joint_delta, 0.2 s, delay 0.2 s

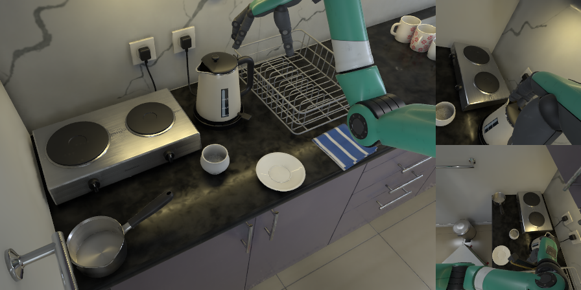R joints 51 49 90 30 -111 -33, 588 -456 351, 0 0 -100, 100 0 0, 119, tips 21 -14 152, 30 130 154, 6 130 155. Camera 466 386 873, 19 -65 -73, -96 -29 1

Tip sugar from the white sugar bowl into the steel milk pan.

R504478519511514531496t500507502i500495501m500497500
